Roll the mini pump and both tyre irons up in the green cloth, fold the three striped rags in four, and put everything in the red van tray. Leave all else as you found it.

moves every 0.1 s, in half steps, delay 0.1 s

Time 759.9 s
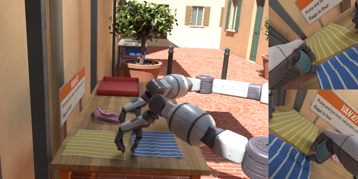C515 R500646593493600500400493499024t521536653i530580655m506580655e616602671 L500646530493600500600507500024t521464653i530420655m506420655e611610448

R500470500t500499500i500501500m500501500 L500470503t500501500i500499500m500499500
R501470498t500496500i500504500m500504500 L502470501t500504500i500496500m500496500
R504476498t500499500i500501500m500501500 L504476501t500501500i500499500m500499500
R518486499500500497500t500496500i500504500m500504500 L517484501500500497500t500504500i500497500m500496500e502488494
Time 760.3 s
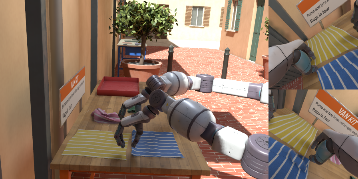C515 R500640593493600500400493499030t521533653i530583655m506583655e616599671 L501640531493600500600507500029t521467653i530417655m506417655e611608449

R538492500499500494500t500499500i500501500m500501500 L536492503499500494500t500501500i500499500m500499500e507488485
R560494499501500493500t500496500i500504500m500504500e518490529 L559494506501500493500t500504500i500496500m500496500e513492474
R574494500501500493500t501499500i500501500m500501500e522490533 L575496505501500493500t500501500i500499500m500499500
R575496498499500494500t501495500i500504500m500504500e524494534 L576496504499500494500t500504500i500497500m500497500
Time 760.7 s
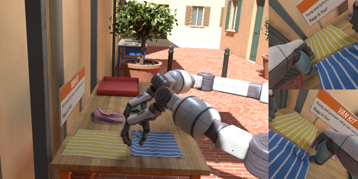C515 R512639593497600500400497499036t521530653i530587655m506587655e620598676 L513639532497600500600503500035t521470653i530414655m506414655e613606443

R570502499499500494500t500495500i500504500m500504500e526498535 L570502504499500494500t500505500i500495500m500495500
R564516500e524504531 L564516502
R557520499 L556522503
R547520499t500499500 L546522500
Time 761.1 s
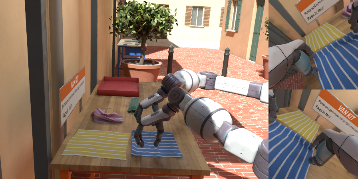C515 R527641592499600500400499499044t521526653i530590655m506590655e625599684 L527641532498600500600502500045t521474653i530409655m506409655e617608437

R534518499 L534518502
R516512500 L517510501
hold
hold
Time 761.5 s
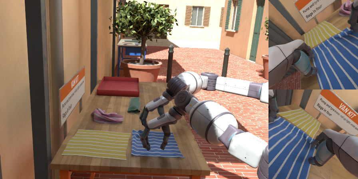C515 R531643592499600500400499499045t521525653i530591655m506591655e627600686 L532644532499600500600501500045t521474653i530409655m506409655e619609435

hold
R493502499 L493502502
R486504499 L488506503
R478510498 L480512502
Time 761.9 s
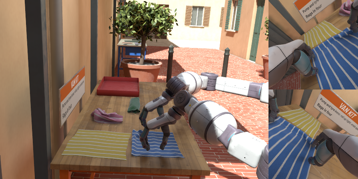C515 R530644592500600500400500499045t521525653i530591655m506591655e626600685 L530644533499600500600501500045t521474653i530409655m506409655e618610436

R476514499 L478516503
R480516500 L483516502
R484516500 L489516501
R492516501e498500499 L494518501
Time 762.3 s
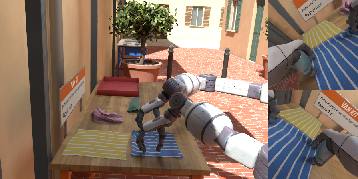C515 R525647592500600500400500499045t521525653i530591655m506591655e624602682 L526647533499600500600501500045t521474653i530409655m506409655e617611438

R496518499 L497518500
R497516500 L498514499
R498512499 L500510500e501498498
R500506500
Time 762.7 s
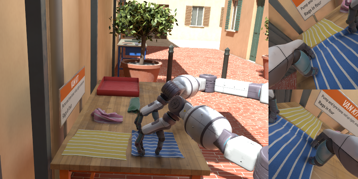C515 R524650592500600500400500499044t521525653i530590655m506590654e624602682 L526651533499600500600501500045t521474653i530409655m506409655e617612438

L500504500
Lt501501500
hold
Rt500502500i500498500m500498500 Lt501498500i500502500m500503500
R497504500t500504500m500499500 L497504500t501496500i500503500m500502500
Rt501510499i500494499m500497499 L494504501t501491499i500506499m500503499
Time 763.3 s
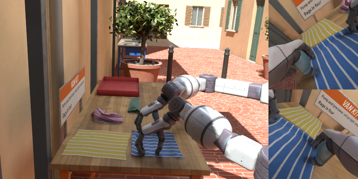C515 R524650592499600500400499499043t521526653i530590655m506590654e624603682 L526651533500600500600500500043t521474653i530410655m506410655e617612438

R496504499t501517497i500489498m500494499 Lt501483497i500510498m500505498
R494504501t502524494i499484496m500491498 L494504501t502477494i500514496m500508497
R494502501t502520494i499486496m500492498 L494502501500500500500t502479494i499513496m500508498
Ri500491498m500493499 L496500499t501486496i499510498m500507499
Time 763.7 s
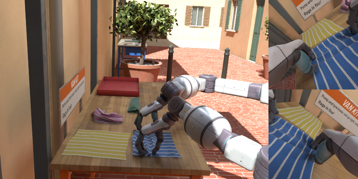C515 R523651592500600500400500499011t523547649i529576652m506582653e624603682 L525651533500600500600500500013t523454649i530423652m506418652e617613438

R498500499t500504499 L496498499
R496500499t500504500i500496500m500496500 Lt500495499i500505499m500504500
Ri500496500 L497500500t500495499i500505499m500503500
R496500499i500495499m500497500 L496500499i500506499m500503500
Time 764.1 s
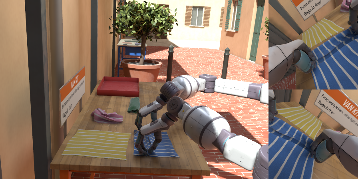C515 R523651592500600500400500499002t523552649i530572652m506576652e623603681 L524651533500600500600500500001t523447648i529428652m506424652e617612439

R494500501i500495499m500497500 L496500499t500496499m500503500
Rt500505499i500494499m500497500 L496500499t500494498i500508498m500503500
R496502502t500506499m500497500 Lt500493498
L497500500
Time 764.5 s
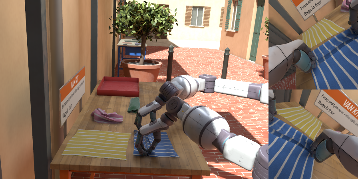C515 R522651592500600500400500499001t523551650i530571653m506573653e623603681 L524651533500600500600500500000t523448649i529428652m506427652e616612439

R497502500t500505499 Lt500494499i500507498
Rt499502500i500496499 L497502500t500496500i500506499
Rt499500501i500497500m500500501 Lt500498500m500501501
Rt499498501i500499500 Lt500499500i500504499
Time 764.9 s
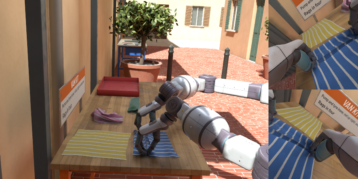C515 R522650592500600500400500499000t523550651i530570653m506572653e623603681 L523651533499600500600501500000t523448650i529429653m506428652e616613439

Rt499497501 L500502500t500501501i500503500m500500501
Ri500500501 Lt499503501i500501500
Rt499497501i500501501 Lt499504501m500499501
Rt499497501m500501501 Lt499504501i500499500
hold
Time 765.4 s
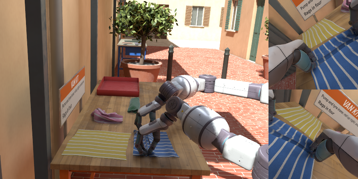C515 R522650592499600500400499499004t522547652i530570654m506572653e623603681 L523651533499600500600501500003t522452652i529430653m506428654e616613439

Lt500503501
Li500499501
Rt500497501i500502501m500502501 L500502500t500504501i500498501m500499500
R503504500t500496501i500503501 Lt500505501i501496501m500498500
Rt500492501i500507501m500506501 L503502500t500509501i501492501m500494501
R503504500t500496500i500503500m500502500 L504502501t500505501i500496501m500498501
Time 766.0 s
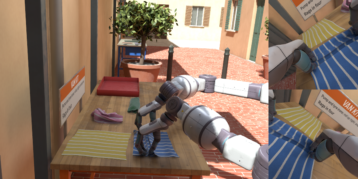C515 R522650592499600500400499499010t522543653i530573655m506574654e623603681 L524651533499600500600501500012t522458653i530426654m506425654e616612439

R506504499t500493500i500506500m500505500 L504504501t500507500i500494500m500496500
R506504499t500496500i500503500m500502500 L504504501t500505501i500496500m500499500
R504504501t500493501i500506500m500506501 L506504499t500508501i500492500m500495500
R504504501 Li500495500m500498500
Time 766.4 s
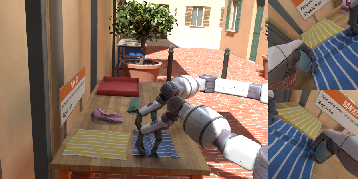C515 R523650592499600500400499500020t522538653i530578654m506578654e623603682 L525651533499600500600501500022t522463653i530419654m506421655e617613438

R506504499t500491500i500508500m501507500 L503504500t500510500i500495500m500495500
R506504499t499493500i500502500m501504500 L504504501t499507500i500501500m500498500
R506504499t500491500i500503500m500507500 L506504499t499509500i500498500m500495500
R506502499t500492500m500506500 L506502499m500497500
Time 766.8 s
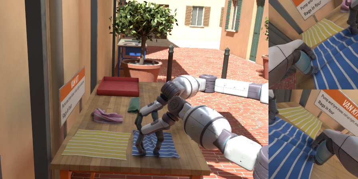C515 R524650592499600500400499500033t521531653i530584654m506585654e624603682 L526651533499600500600501500032t521470653i530417654m506417655e617613438

R506502499t500490500i500506500m500509500 L506502499t500510500i500493500m500494500
R504502498t500493500m500506500 L504502501t500507500i500495500m500496500
R503502500t500492500i500508500m500508500 Lt500510500i500492500m500493500
Rt500492500i500508500m500507500 L502502501t500509500m500491500
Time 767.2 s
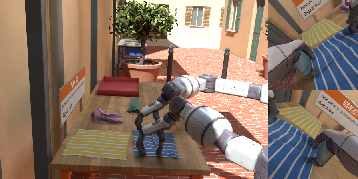C515 R525650592499600500400499499049t521522653i530590654m506593654e624603683 L527651533499600500600501500046t521477653i530410654m506411654e617613437

Ri500507500 Lt500508500m500493500
Ri500502500 Li500498501
R500502500t501505500i500498500m499500500 Lt500500501m500499500
Rt501515499i500492499m500496500 L500502500t500492500i500502500m500502500
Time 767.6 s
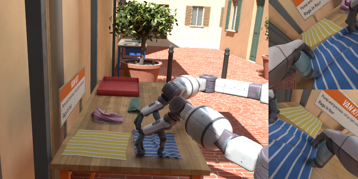C515 R525650592500600500400500499058t521518653i530595654m506598654e624603683 L527651533499600500600501500055t521482653i530408655m506405654e617613437

R500502500t502524497i500486498m500493499 Lt501486499i500505499m500504500
Rt501523496i500486498m500492499 Lt501485499i500507499m500505500
Rt501512498i500492499m500494499 Lt501491499
Rt500501500i500498500m500496500 Lt500497500m500503500
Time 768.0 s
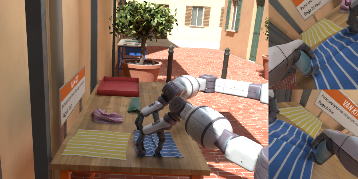C515 R525651592500600500400500499020t523544649i530579652m506590653e624603683 L527651533499600500600501500035t522467652i530414654m506410654e617613437

Rt499495502i500501501m500497501 Lt499501500m500503500
Rt499494502i500502501 Lt499502500
Rt499494502i500502501 Lt499503501i500500501
Lt500505501i500497501m500499501
